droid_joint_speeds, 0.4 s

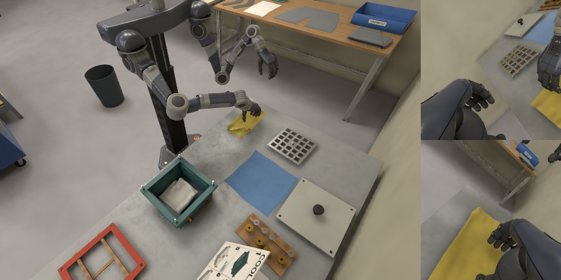R joints 0 68 -89 58 95 -48 -42, 480 147 42, -1 0 -100, 1 100 0, 54, tips 15 12 125, 21 81 125, 4 81 126, -13 82 121, -28 85 109. L joints 23 27 17 117 27 -109 -33, 440 340 200, 14 -2 -99, -98 17 -14, 55, tips 15 -12 124, 21 -81 126, 4 -81 126, -13 -82 122, -28 -85 109. Torso joints 646. Base. Camera 976 -631 916, -47 44 -76, 73 68 -5

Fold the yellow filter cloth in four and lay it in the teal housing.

[-0.04, -0.05, 0.03, -0.10, 0.01, 0.01, -0.09, 0.43, 0.000, 0.000, 0.000, 0.000, 0.000, 0.000, 0.000, 0.000, 0.000, 0.000, 0.000, 0.000, 0.000, 0.000, 0.000, 0.01, 0.01, 0.00, -0.01, 0.00, 0.00, -0.01, 0.43, 0.000, 0.000, 0.000, 0.000, 0.000, 0.000, 0.000, 0.000, 0.000, 0.000, 0.000, 0.000, 0.000, 0.000, 0.000, 0.000, 0.000, 0.000, 0.000]
